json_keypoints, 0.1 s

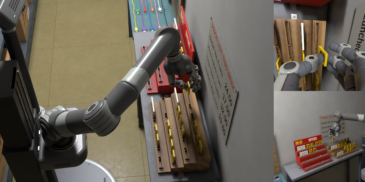R 609 60 203, 31 -2 -95, 95 -4 31, 1, tips 0 -1 171, 30 31 178, 0 23 180, -30 31 178. Camera 291 -1091 1448, 7 68 -73, 99 -12 -2
{"arm": {"points": [572.4, 61.8, 317.4, 599.2, 60.3, 199.9, 619.5, 59.5, 206.5], "thumb": [0.0, -1.4, 170.9], "index": [30.3, 30.7, 178.0], "middle": [0.0, 23.3, 180.2], "ring": [-30.3, 30.7, 178.0]}}

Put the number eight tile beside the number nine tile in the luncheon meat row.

{"arm": {"points": [566.0, 105.0, 331.2, 593.4, 103.6, 214.0, 612.7, 102.8, 220.3], "thumb": [0.0, -0.5, 170.7], "index": [30.3, 30.9, 178.0], "middle": [0.0, 19.8, 179.3], "ring": [-30.3, 30.9, 178.0]}}
